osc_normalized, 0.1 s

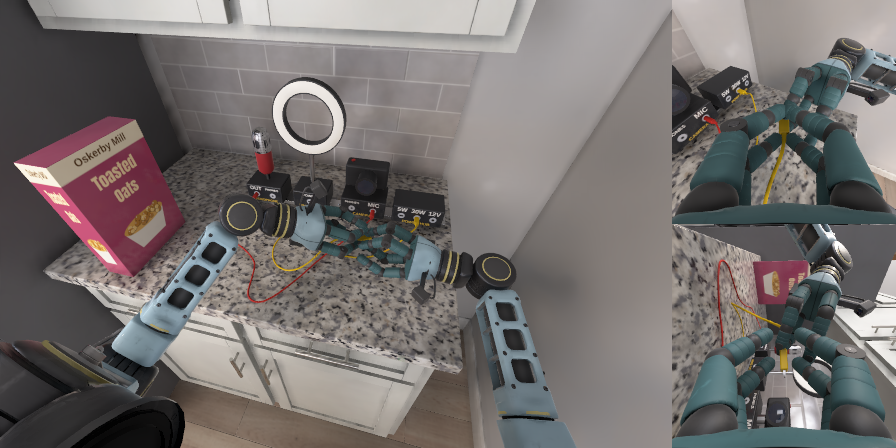R 493 144 144, -10 100 0, 0 0 100, 21, tips 19 -19 131, 19 18 131, -19 17 130, -19 -18 131. L 500 169 160, 56 -73 -41, -79 -61 1, 0, tips 18 7 130, 19 -4 131, -19 -9 131, -19 9 131. Base. Camera 128 37 553, 66 31 -68, 43 -90 0

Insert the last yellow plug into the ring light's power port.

[0.005, -0.040, 0.000, 0.000, 0.000, 0.000, 0.65, 0.000, 0.000, 0.000, 0.000, 0.000, 0.000, 0.000, 0.000, 0.000, 0.000, 0.000, 0.000, 0.000, 0.000, 0.000, 0.000, 0.000, 0.000, 1.00, 0.000, 0.000, 0.000, 0.000, 0.000, 0.000, 0.000, 0.000, 0.000, 0.000, 0.000, 0.000, 0.000, 0.000, 0.000]
